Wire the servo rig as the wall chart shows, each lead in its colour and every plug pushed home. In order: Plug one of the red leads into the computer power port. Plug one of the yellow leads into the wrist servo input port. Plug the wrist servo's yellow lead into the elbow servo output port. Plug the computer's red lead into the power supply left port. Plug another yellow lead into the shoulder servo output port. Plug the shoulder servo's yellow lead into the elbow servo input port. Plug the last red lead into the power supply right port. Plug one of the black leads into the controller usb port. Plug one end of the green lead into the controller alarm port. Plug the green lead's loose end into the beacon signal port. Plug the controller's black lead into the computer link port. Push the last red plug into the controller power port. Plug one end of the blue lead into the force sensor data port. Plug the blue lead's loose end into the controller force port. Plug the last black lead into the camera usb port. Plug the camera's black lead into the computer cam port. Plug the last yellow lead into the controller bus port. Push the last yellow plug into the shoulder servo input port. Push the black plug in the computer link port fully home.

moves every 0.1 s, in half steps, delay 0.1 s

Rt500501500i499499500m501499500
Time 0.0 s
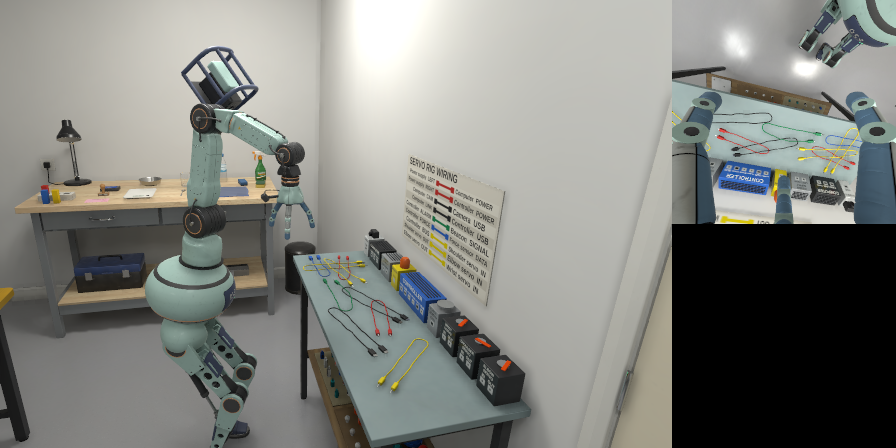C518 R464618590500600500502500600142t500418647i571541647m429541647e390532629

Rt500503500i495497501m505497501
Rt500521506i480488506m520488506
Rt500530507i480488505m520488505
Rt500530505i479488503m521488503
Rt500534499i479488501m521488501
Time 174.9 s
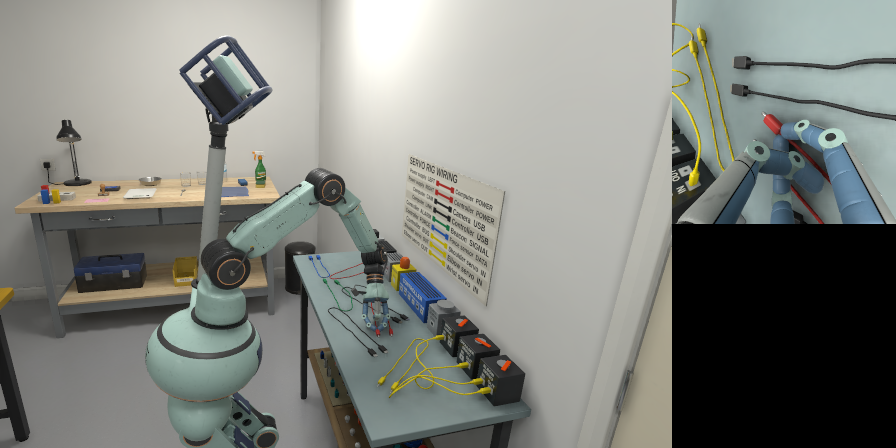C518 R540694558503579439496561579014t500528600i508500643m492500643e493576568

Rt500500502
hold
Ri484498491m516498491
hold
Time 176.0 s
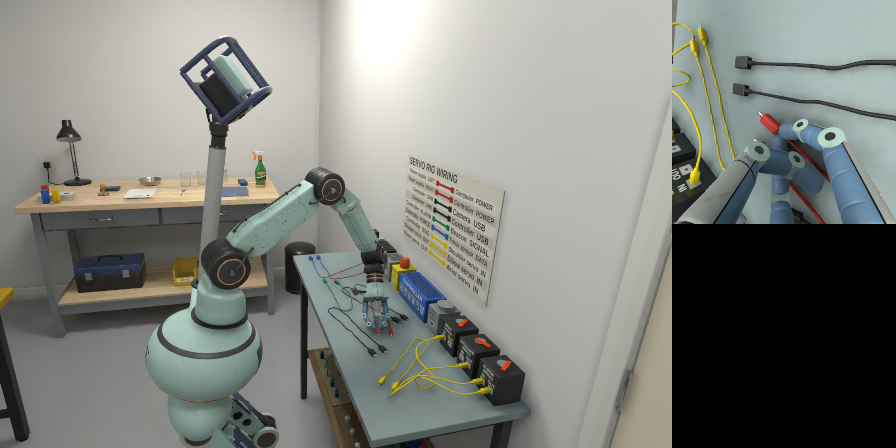C518 R540692559504580440494560580014t500528600i508498642m492498642e492574567

R500422534512472501500
R498422539512468501500
R497430542511466499500
R497442547511466499500
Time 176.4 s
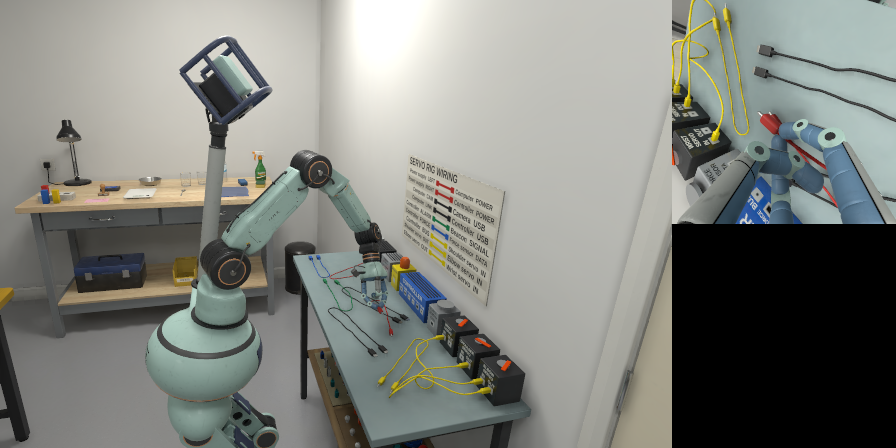C518 R540676566516585449478553582014t500528601i508498642m492498642e481560564

R496454552509466500500
R494466557507466501500
R492474563505466502500
R491480565505466502500
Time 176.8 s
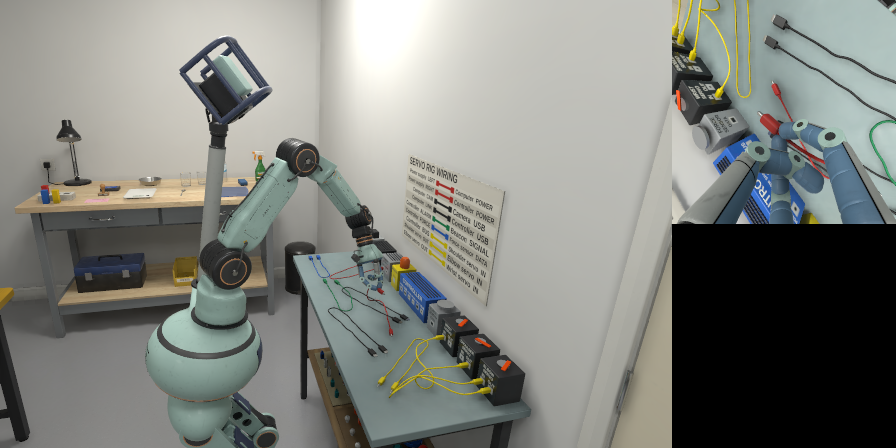C518 R539665578528588461457548576014t500528600i508498642m492498642e472552561

R492486567505464502500
R491490570504464503500
R491494573503466501500
R491500577503466501500
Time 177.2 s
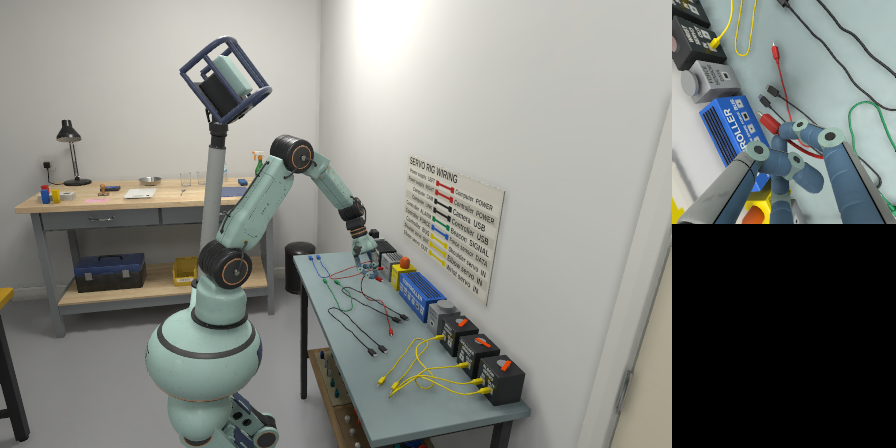C518 R538661593536589472437545563014t500528600i508498642m492498642e468550563

R491502577503464501500
R492504579503464501500
R493506578503464501500
R497510581502464499500
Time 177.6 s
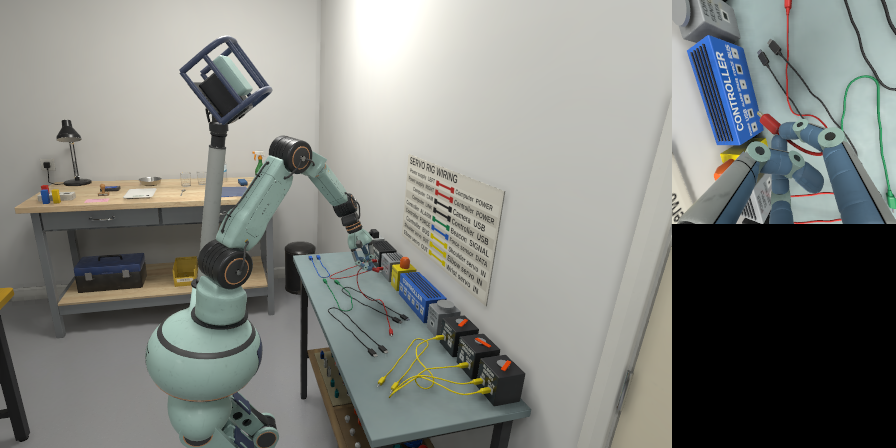C518 R536662611541590484422544545014t500528601i508498642m492498642e467552568

R500514581502464499500
R504520581501464497500
R509526581501464497500
R515534580501466497500
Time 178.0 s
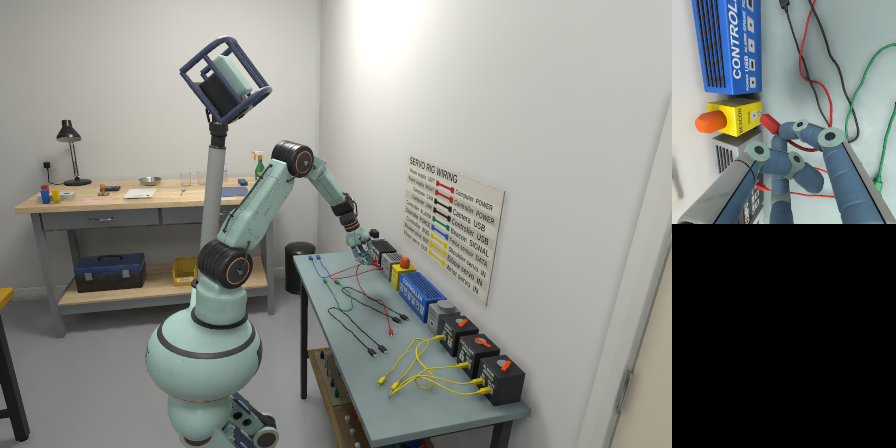C518 R536665630545589496413544522014t500528600i508498642m492498642e468557575

R520542582500466496500
R522548581499466494500
R523550574499466494500
R519546553498470496500
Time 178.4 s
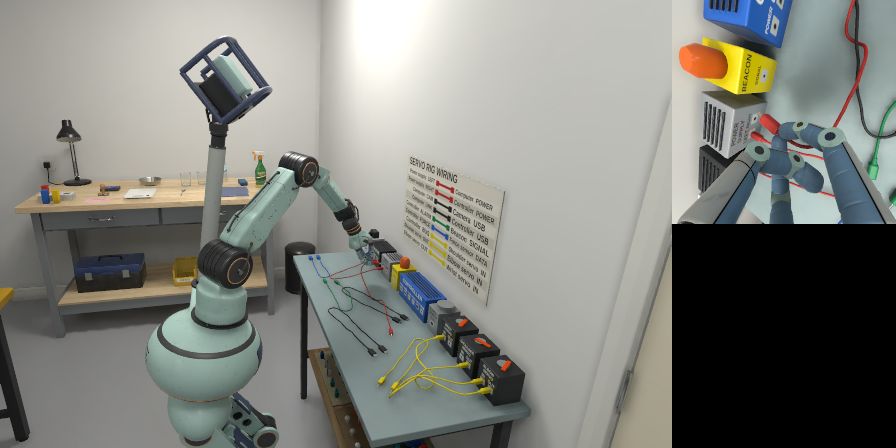C518 R540674648546588507412547498013t500528601i508498642m492498642e472568585

R515540533496476497500
R511532517496480497500
R507524505496486497500
R503514501499492498500
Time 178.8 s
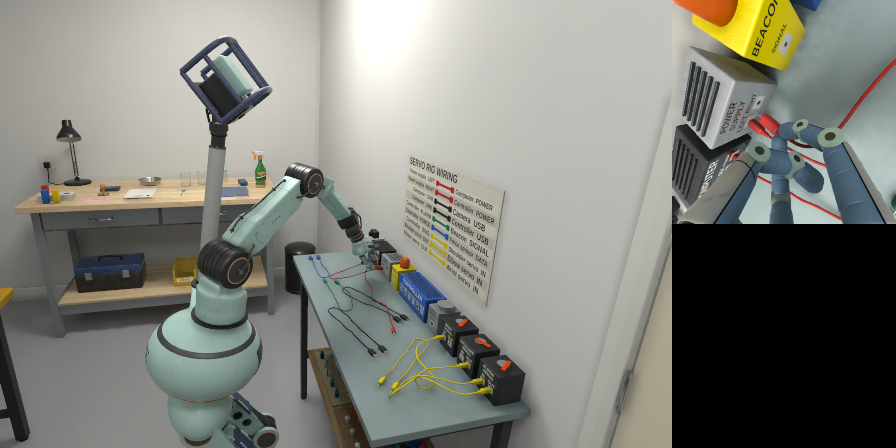C518 R544683657546588513415548480014t500528600i508498642m492498642e475577590

hold
hold
hold
R507514501499504498500
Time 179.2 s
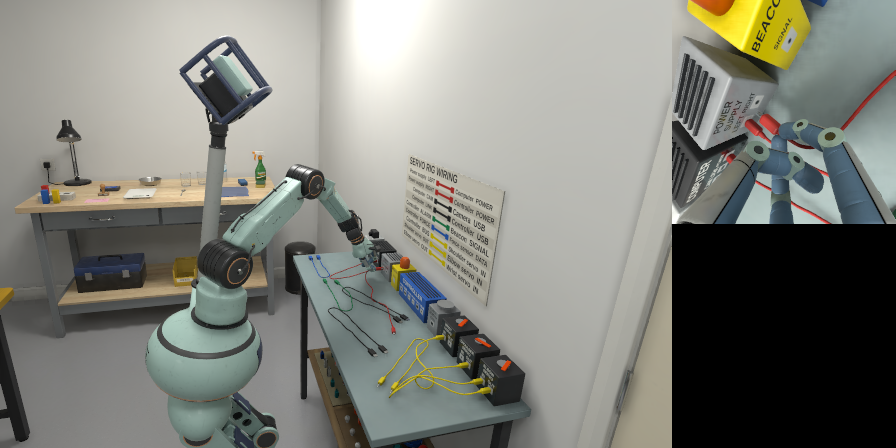C518 R544685657546588514416548476014t500528600i508498642m492498642e476577591

R515526503498506496500
R518520504
R517508502499502498500
R514502502
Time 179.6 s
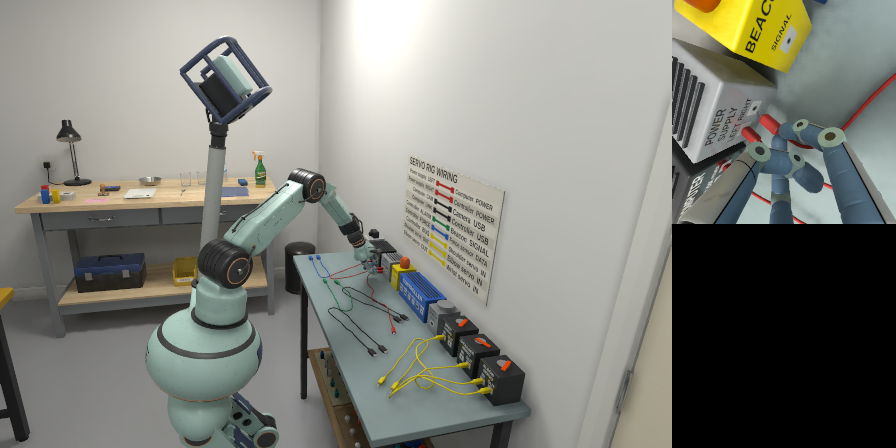C518 R547688657548587512416549478014t500528601i508498642m492498642e477581592

R513500504
hold
hold
hold
